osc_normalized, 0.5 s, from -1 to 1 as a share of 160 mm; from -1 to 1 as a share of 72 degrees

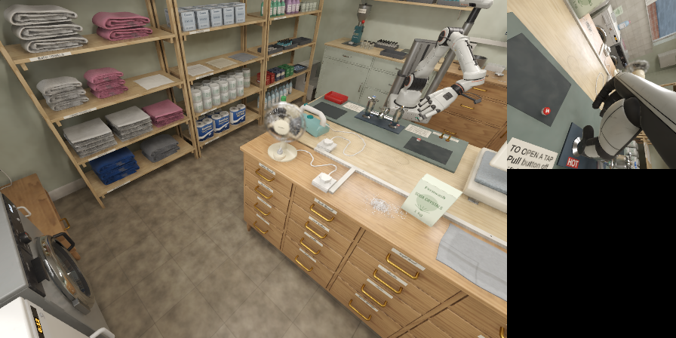R 649 1 1002, -20 -39 -90, 89 -46 1, 27, tips 23 33 155, 23 100 157, 9 62 105, -14 57 94, -31 56 85. Base. Camera 2167 -401 1662, -69 -30 -66, -42 91 2

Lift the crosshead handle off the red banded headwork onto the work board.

[-0.189, -0.242, 0.268, 0.138, -0.092, -0.184, 0.60, 0.000, 0.000, 0.000, 0.000, 0.000, 0.000, 0.000, 0.000, 0.000, 0.000, 0.000, 0.000, 0.000, 0.000, 0.000, 0.000, 0.000, 0.000]
